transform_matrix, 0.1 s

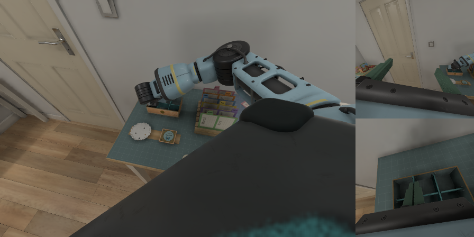R 631 -252 54, 47 -49 -73, -72 -69 0, 2. L 338 432 551, 87 -48 -7, -47 -79 -39, 110. Base. Head -34 53. Camera 160 -42 535, 50 -34 -80, -56 -83 0
right matrix: 0.508 -0.721 0.471 0.631 -0.528 -0.693 -0.491 -0.252 0.680 0.001 -0.733 0.054; gripper: 0.002
left matrix: -0.136 -0.468 0.873 0.338 -0.372 -0.793 -0.483 0.432 0.918 -0.390 -0.066 0.551; gripper: 0.110
base: 0.000 0.000 0.000
head: -0.599 0.920

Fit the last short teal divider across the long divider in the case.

right matrix: 0.508 -0.721 0.472 0.631 -0.528 -0.693 -0.491 -0.252 0.681 0.000 -0.733 0.041; gripper: 0.000
head: -0.598 0.920
